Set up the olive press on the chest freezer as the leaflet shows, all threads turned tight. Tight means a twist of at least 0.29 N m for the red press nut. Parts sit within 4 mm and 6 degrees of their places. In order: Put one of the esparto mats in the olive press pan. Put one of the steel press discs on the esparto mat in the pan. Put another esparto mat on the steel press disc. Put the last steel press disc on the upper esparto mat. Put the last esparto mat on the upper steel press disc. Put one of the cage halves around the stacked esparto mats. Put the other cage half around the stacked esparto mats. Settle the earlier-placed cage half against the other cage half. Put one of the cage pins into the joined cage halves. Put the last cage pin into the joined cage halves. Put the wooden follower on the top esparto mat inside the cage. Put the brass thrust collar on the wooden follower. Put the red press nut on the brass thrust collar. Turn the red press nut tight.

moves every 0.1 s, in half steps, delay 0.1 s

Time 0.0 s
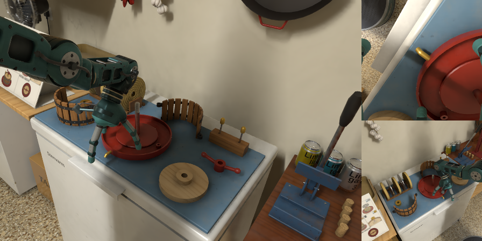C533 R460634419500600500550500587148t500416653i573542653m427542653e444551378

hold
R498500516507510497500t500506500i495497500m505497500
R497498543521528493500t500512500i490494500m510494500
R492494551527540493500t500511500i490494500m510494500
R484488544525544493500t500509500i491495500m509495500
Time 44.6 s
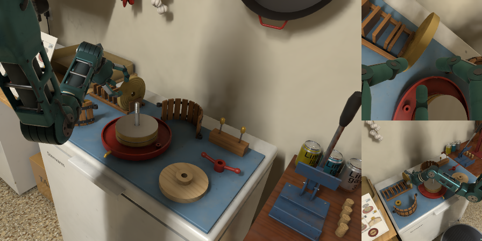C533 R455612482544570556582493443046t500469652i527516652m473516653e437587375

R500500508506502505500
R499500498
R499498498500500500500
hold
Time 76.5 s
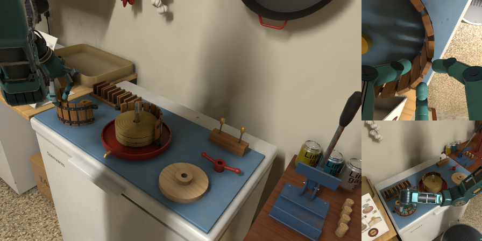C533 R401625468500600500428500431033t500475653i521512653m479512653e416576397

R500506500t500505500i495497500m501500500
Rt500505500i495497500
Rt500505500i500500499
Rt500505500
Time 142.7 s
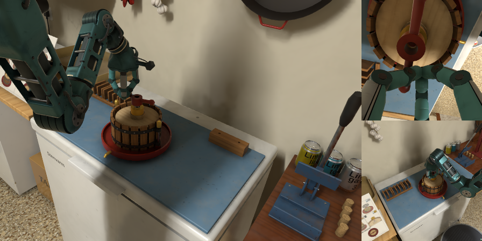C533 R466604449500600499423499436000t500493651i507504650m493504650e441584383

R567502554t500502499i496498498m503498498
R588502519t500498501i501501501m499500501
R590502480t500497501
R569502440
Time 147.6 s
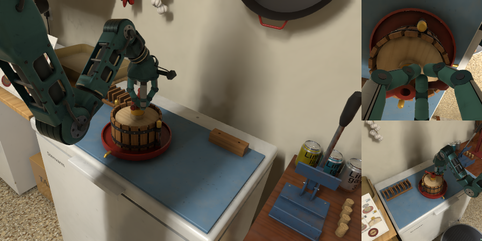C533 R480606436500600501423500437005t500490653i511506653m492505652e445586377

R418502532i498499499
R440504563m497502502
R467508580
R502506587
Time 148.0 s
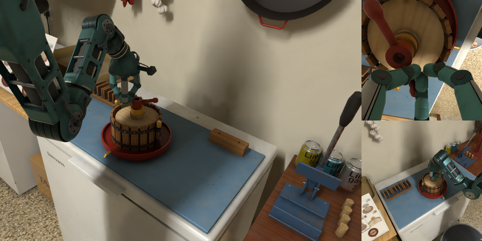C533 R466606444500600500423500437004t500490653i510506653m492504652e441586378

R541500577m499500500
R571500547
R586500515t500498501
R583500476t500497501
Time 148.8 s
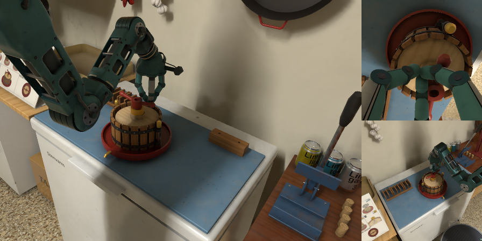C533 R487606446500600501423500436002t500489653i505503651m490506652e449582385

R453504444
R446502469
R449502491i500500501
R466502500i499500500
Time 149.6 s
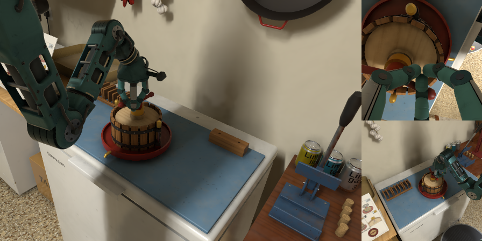C533 R475607436500600500423500436003t500490653i509505653m492505652e442587374

R494502502m498501501
R489502504m498501501
R487502504
R489502504m497502501
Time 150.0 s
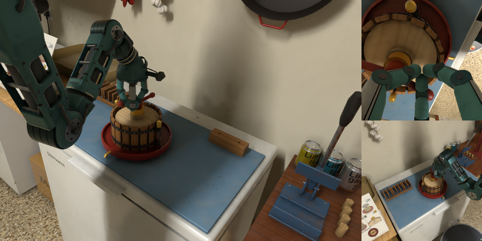C533 R474607436500600500423500436003t500490653i509505653m492504653e442587374

R488502502m496502501
R486502502
R484502503m495503502
R482502504m494504502
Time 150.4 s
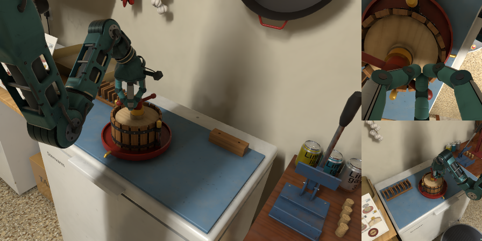C533 R472607437500600501423500437002t500490653i509505653m494503651e442587374

R482504502m493504502
R482504502m492505503
R482504502
R480504502m490506504
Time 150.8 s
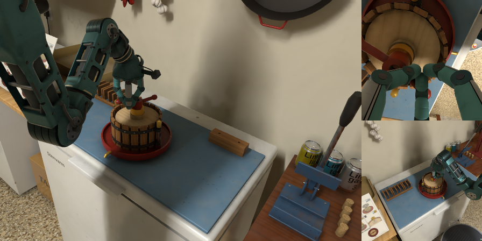C533 R471607439500600501422500437002t500490653i510506653m495503650e441586375

R478504505m489507505
R478504505m488507505
R478506505m487508505
R482508508m487507505
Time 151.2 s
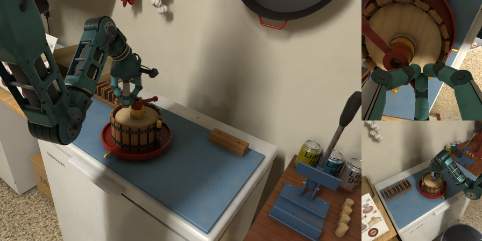C533 R468607440499600500423500437004t500490653i510506653m492505652e441586376

R491504511
R498500513m497502502
R498498513m500500501
R497498511m502499500
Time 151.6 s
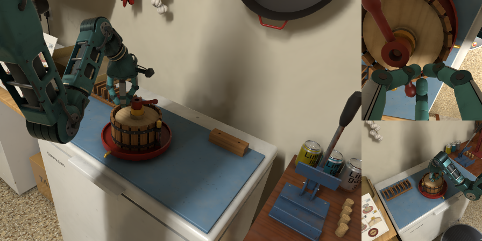C533 R466607442500600500423500436011t500490653i509505653m483510656e440586377

R495500512m504498499
R495500512m505497498
R496500514m506497497
R497500516t500498500
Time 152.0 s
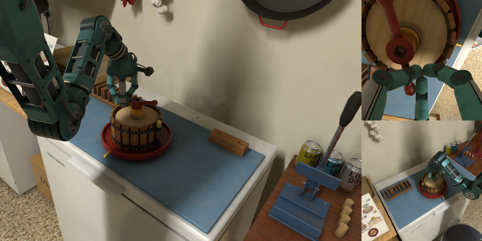C533 R465607444500600500423500436006t500492652i509505653m487508655e440586379

R497500518m503498499
R497500518t500496501m502499499
R499500517t500495502
R500500519t500494503
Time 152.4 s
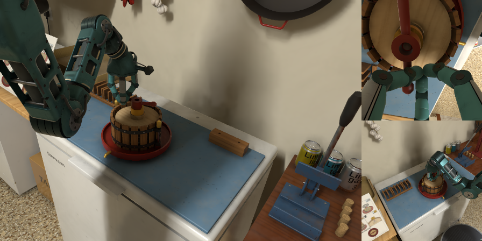C533 R465607446500600500423500437003t500493650i509505653m490505653e441585380

R500500521t500493503
R501500523t500492504
R499502504500500500500t500491504
hold
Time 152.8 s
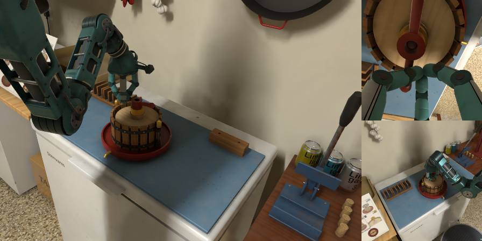C533 R465607448500600500423499437003t500493651i509505653m491505653e441584382

Rt500491504
hold
Rt500492504
R501504504t500492503
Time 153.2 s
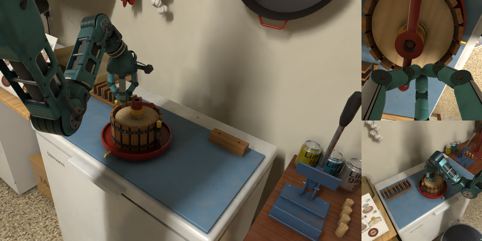C533 R465607447500600500423500437004t500490652i509505653m491505652e441585382

R501504504500498500500t500492503
R502504508
R504506511
hold
R503504510t500491504
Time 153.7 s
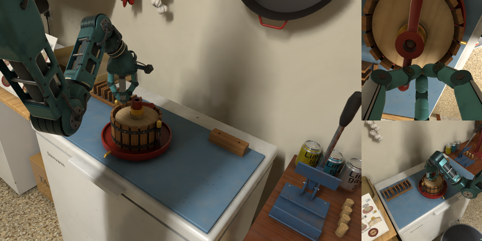C533 R465607447500600500423500436004t500491652i509505653m491505652e441585382

Rt500490504
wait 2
Rt500489505
hold
Rt500488505
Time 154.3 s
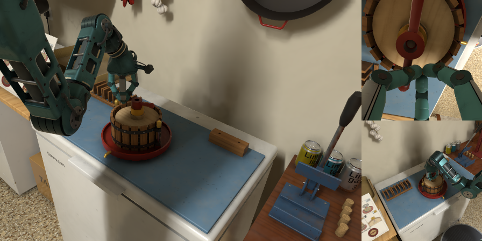C533 R465607447500600500423500436004t500491652i509505653m491505652e441585382

hold
R503506510
Rt500488505
R505502503t500487505
R508496491
R509478489
R510454493t500490503
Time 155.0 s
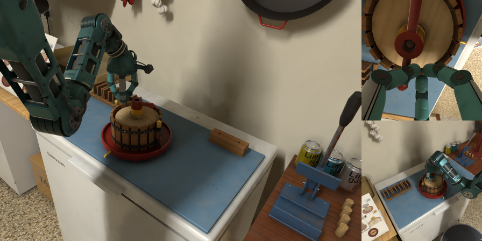C533 R465607446500600500423500436006t500488654i509505653m491505652e441585381

R524448482502504499500t500487501i505503500m495503500
R542462460504510499500t500493497i510506500m490506500
R557478442505514496500t500494496i514508500m486508500
R563488434507516496500t500496497i513508500m487508500
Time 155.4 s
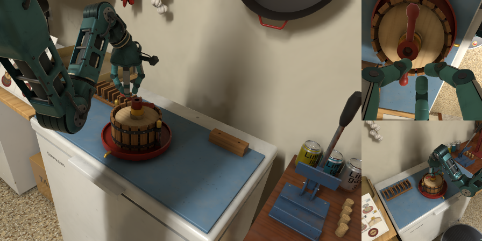C533 R471598442500600501421501439021t500474656i513508652m487507652e443584383

R568492430507516496500
R570492430507516496500
R569494432507516496500
R567494433507516496500
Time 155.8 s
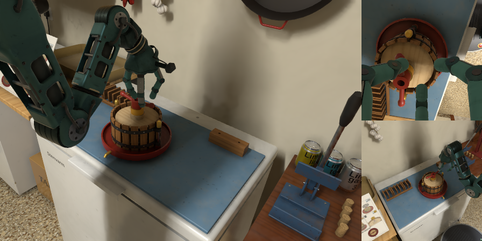C533 R485595427504600507414507449043t500470653i526515652m475515652e446586374

R560494439505516496500
R551494448503514495500
R532496467
R511498488501502497500
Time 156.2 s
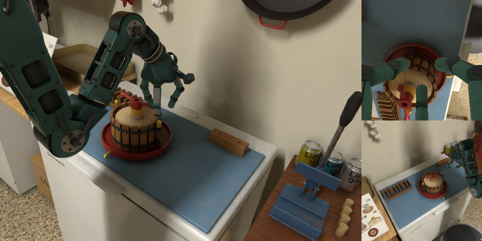C533 R498594414507599511409511459044t500470653i526515653m474515652e447587368

hold
hold
hold
hold
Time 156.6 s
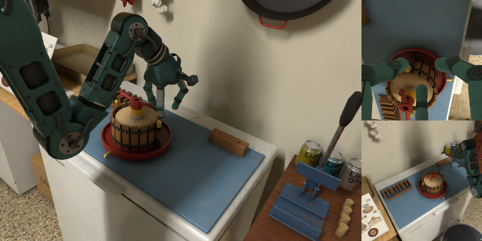C533 R500594413508599512409512460044t500470653i526515653m474515652e447587367

hold
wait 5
R502500499
hold
hold
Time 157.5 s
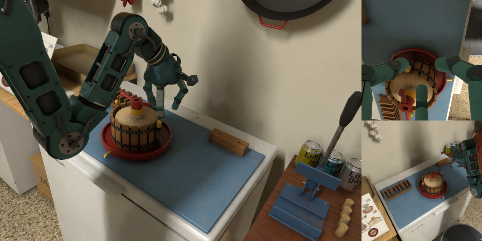C533 R500594413508599511409512460044t500470653i526515653m474515652e447587367

hold
hold
hold
hold
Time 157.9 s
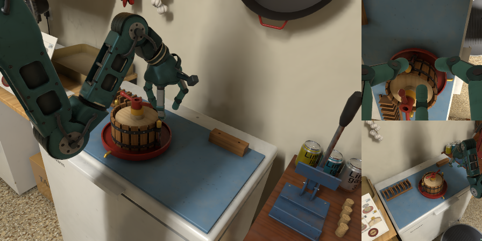C533 R500594413508599511409512460044t500470653i526515653m474515652e447587367

done
